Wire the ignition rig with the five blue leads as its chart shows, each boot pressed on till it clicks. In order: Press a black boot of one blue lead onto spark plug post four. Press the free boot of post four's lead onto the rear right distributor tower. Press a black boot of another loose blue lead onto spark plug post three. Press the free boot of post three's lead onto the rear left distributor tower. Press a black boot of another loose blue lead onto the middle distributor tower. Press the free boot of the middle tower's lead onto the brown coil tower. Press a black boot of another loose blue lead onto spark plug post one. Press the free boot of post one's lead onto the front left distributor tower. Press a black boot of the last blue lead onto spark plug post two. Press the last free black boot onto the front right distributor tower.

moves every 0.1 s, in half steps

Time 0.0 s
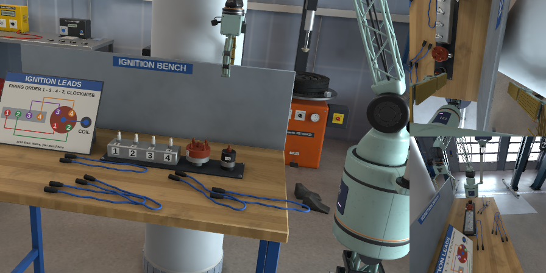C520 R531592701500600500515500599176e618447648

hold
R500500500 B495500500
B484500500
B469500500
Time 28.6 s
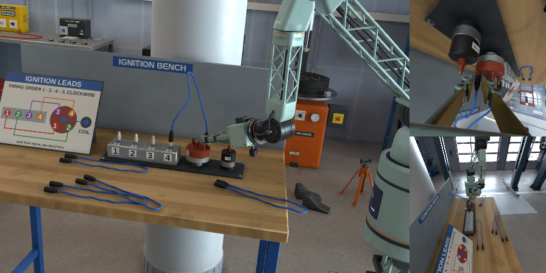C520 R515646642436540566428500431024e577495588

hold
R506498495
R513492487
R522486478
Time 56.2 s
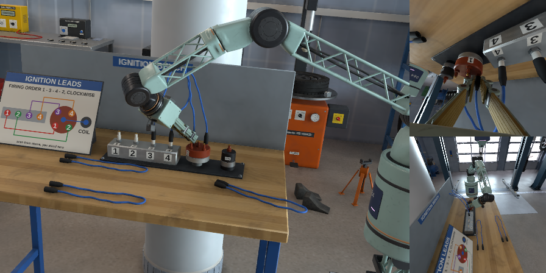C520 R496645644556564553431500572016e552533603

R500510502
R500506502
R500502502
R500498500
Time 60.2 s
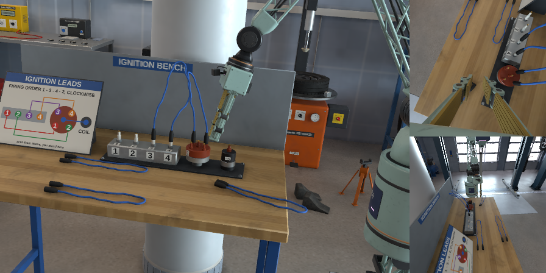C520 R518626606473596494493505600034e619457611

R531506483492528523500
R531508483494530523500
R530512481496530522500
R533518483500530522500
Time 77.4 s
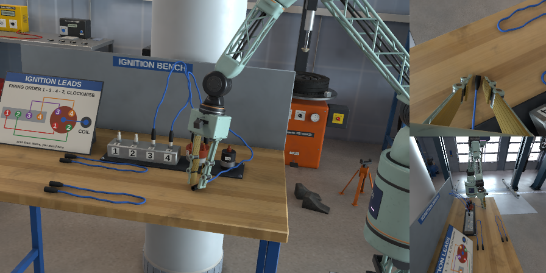C520 R506665590487598484424500565034e584485606

R500516500
R500508500
hold
hold
R500498500500500500466
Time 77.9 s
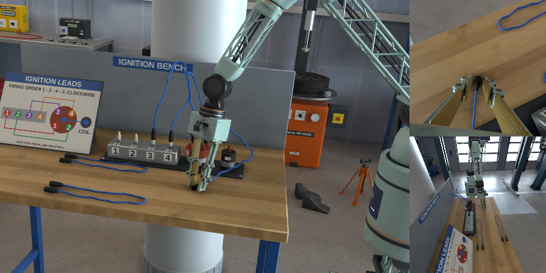C520 R506667590486598484424500565034e582486606

hold
R500500500
hold
hold
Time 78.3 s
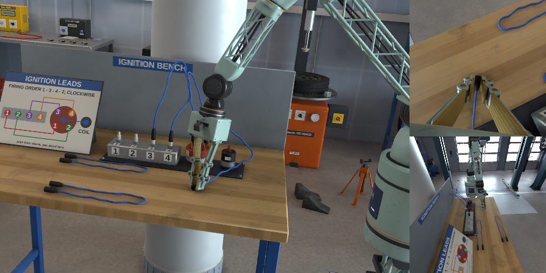C520 R506667590486598484424500565017e582486606

hold
hold
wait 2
R500488500
R502474500
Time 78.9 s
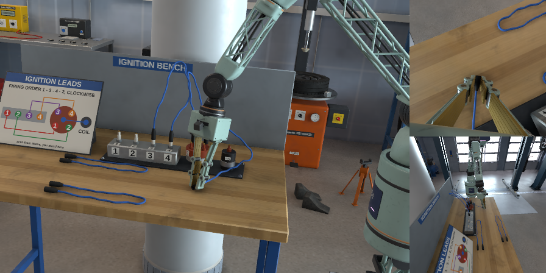C520 R506666590486598484424500565017e583486606

R505456506502500498500
R509448509506500495500
R511448513515498489500
R513454515523496484500
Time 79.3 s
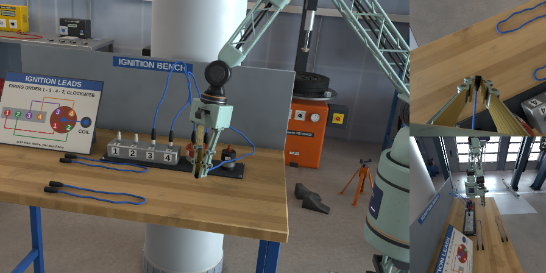C520 R508655592490599490424499564017e589480605

R512462517530494481500
R514466519534494479500
R514470519538494478500
R512472519538494478500
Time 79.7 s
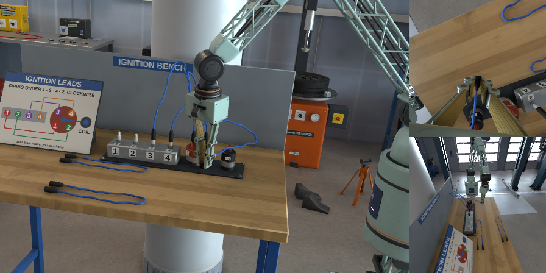C520 R511648596504599512420496560017e590479598

R514472519538494478500
R516472519538494476500
R516474521538494476500
R516474521538494478500
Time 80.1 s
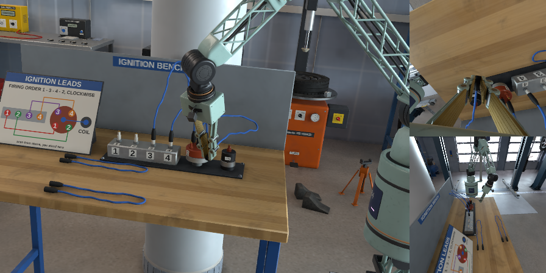C520 R514641600518592535417495556017e586484589

R516474521538494478500
R516476521538494476500
R518476522538494476500
R518478524540494476500
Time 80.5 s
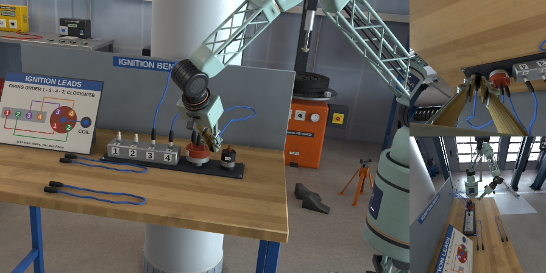C520 R517637604527580554414495551017e581492580

R518478524540494476500
R518480524538494476500
R520482526538494476500
R521484528538494478500
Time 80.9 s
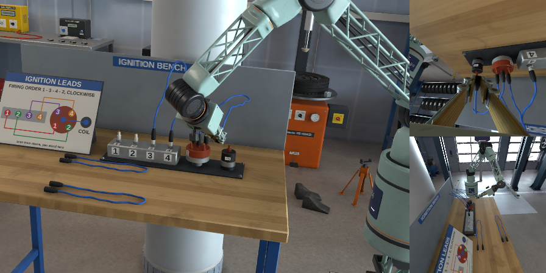C520 R521632610535559572412496547017e575502573

R519486528538494476500
R521488530538494476500
R523494536536494479500
R528500546534494479500
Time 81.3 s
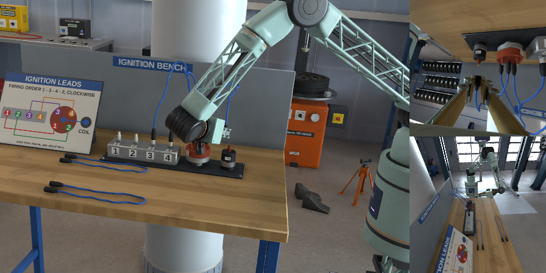C520 R526629617539534585409498542017e569513568

R529508550525496484500
R527516550515498491500
R522520546
R518522539
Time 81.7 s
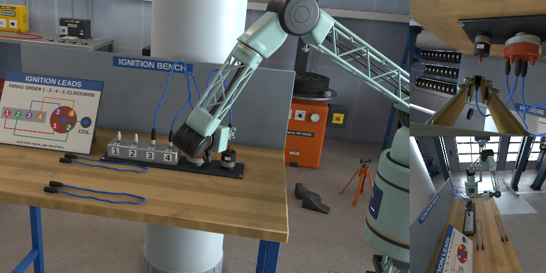C520 R532632628539520590408500540017e564519570

R512518525
R508514517
R505508510
hold
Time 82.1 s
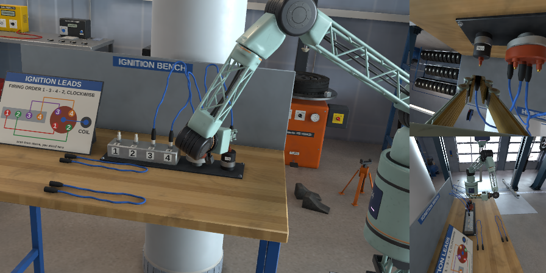C520 R533635631539520590408500540017e563520573

hold
hold
hold
hold
